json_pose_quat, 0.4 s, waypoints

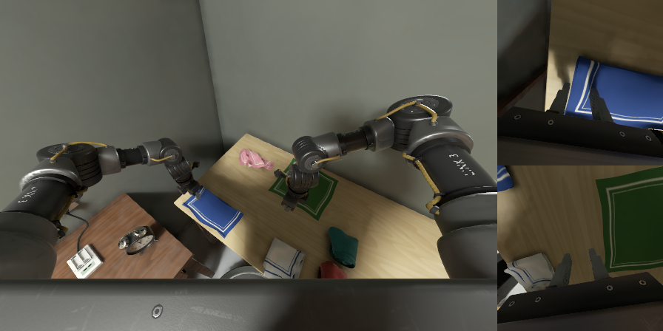R 410 -164 881, 0 0 -100, 83 -56 0, 34. L 500 257 794, -3 -5 -100, -57 -82 6, 38. Base. Head 0 52. Camera 126 0 1504, 61 0 -79, 0 -100 0
{"right": {"position": [0.410, -0.164, 0.881], "rotation": [0.001, 0.884, 0.468, 0.002], "gripper": 0.034}, "left": {"position": [0.500, 0.257, 0.794], "rotation": [0.029, 0.953, -0.301, -0.008], "gripper": 0.038}, "base": [0.000, 0.000, 0.000], "head": [0.000, 0.909]}

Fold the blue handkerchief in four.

{"right": {"position": [0.410, -0.165, 0.881]}, "left": {"position": [0.499, 0.254, 0.792], "gripper": 0.024}}
